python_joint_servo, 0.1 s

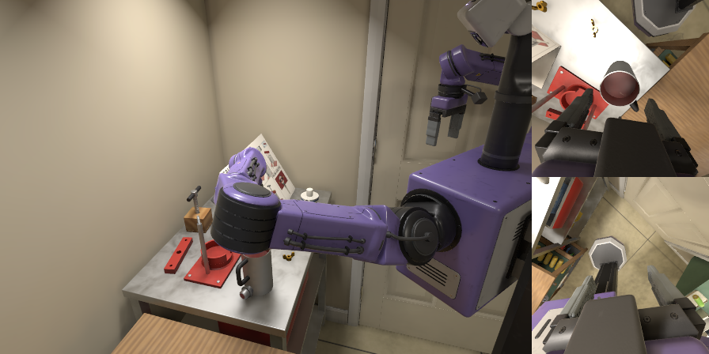R joints 155 66 68 129 1 -130 111, 300 -220 378, 0 0 -100, 0 -100 0, 94. L joints 153 68 24 115 -45 -94 -51, 440 355 188, 0 0 -100, -93 37 0, 94. Torso joints 786. Base. Camera -230 682 722, 79 -44 -43, -51 -86 -6
right.servo_j([2.707, 1.148, 1.193, 2.258, 0.024, -2.276, 1.942])
right.gripper.move(0.094)
left.servo_j([2.677, 1.179, 0.422, 2.002, -0.788, -1.633, -0.895])
left.gripper.move(0.094)
torso.move(0.786)
base.move(0.000, 0.000, 0.000)

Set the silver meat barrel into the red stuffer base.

right.servo_j([2.706, 1.147, 1.193, 2.258, 0.023, -2.275, 1.941])
left.servo_j([2.621, 1.178, 0.423, 2.002, -0.842, -1.573, -0.911])
